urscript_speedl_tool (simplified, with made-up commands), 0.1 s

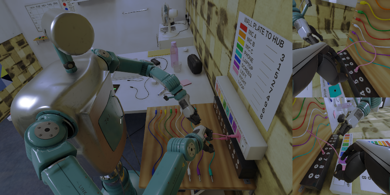R 176 583 418, 68 73 2, 14 -15 98, 8, tips 17 31 107, 18 63 108, 7 44 74. L 165 618 592, 65 76 4, 1 -7 100, 7, tips 18 -31 106, 18 -63 108, 7 -43 74. Base. Camera 778, -9 60 79, 99 15 0

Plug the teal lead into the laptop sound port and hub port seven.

right: speedl(in_tool([0.044, -0.061, 0.069, 0.44, -0.26, 0.78]), a=5)
right: rq_move(235)
right: set_thumb([0.000, 0.000, 0.000])
right: set_index([0.000, 0.000, 0.000])
right: set_middle([0.000, 0.000, 0.000])
left: speedl(in_tool([-0.067, 0.247, -0.018, -0.11, -0.18, -0.99]), a=5)
left: rq_move(236)
left: set_thumb([0.000, 0.000, 0.000])
left: set_index([0.000, 0.000, 0.000])
left: set_middle([0.000, 0.000, 0.000])
set_base([0.000, 0.000, 0.00])
